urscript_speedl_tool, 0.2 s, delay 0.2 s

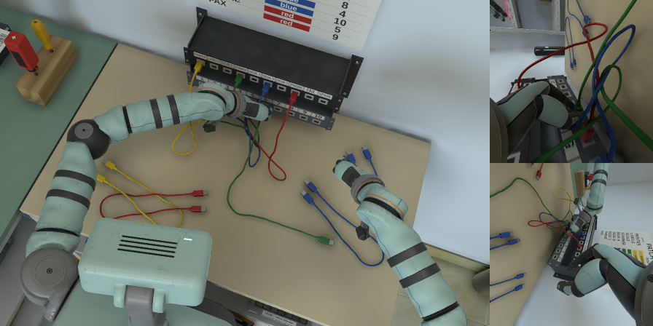R 273 974 443, 43 74 51, -76 0 65, 14, tips 13 21 105, 13 58 106, 5 37 62. L 84 1113 678, 26 74 62, -93 3 36, 2, tips 18 -30 104, 13 -51 105, 6 -37 54. Base. Camera 1219, 3 91 42, 100 -3 0

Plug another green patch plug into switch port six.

speedl(in_tool([-0.001, 0.000, 0.002, 0.00, 0.00, 0.00]), a=5) # right
rq_move(212) # right
set_thumb([0.000, 0.000, 0.000]) # right
set_index([0.000, 0.000, 0.000]) # right
set_middle([0.000, 0.000, 0.000]) # right
speedl(in_tool([0.018, -0.004, -0.015, 0.00, 0.00, 0.00]), a=5) # left
rq_move(207) # left
set_thumb([-0.004, 0.008, -0.002]) # left
set_index([-0.002, -0.002, -0.001]) # left
set_middle([-0.002, 0.001, 0.009]) # left
set_base([0.002, 0.000, 0.00])
